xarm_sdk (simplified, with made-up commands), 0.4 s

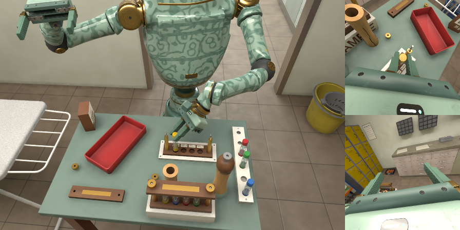R 415 -445 510, 99 -1 -13, -1 -100 -2, 110. L 503 -139 114, 19 -68 -71, -97 -26 -1, 19. Base. Camera 1015 -212 808, -66 9 -75, 16 99 -3
right.set_servo_cartesian([414.5, -445.2, 509.7, -173.0, -82.7, -7.7])
right.set_gripper_position(850)
left.set_servo_cartesian([502.7, -139.0, 113.7, -179.4, -44.8, -75.4])
left.set_gripper_position(147)
base.move(0.0, 0.0, 0.0)

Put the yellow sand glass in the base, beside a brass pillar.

right.set_servo_cartesian([414.5, -445.1, 509.8, -173.1, -82.7, -7.5])
left.set_servo_cartesian([503.0, -139.1, 106.1, -179.4, -44.8, -75.5])
left.set_gripper_position(117)
base.move(0.0, -0.1, 0.0)
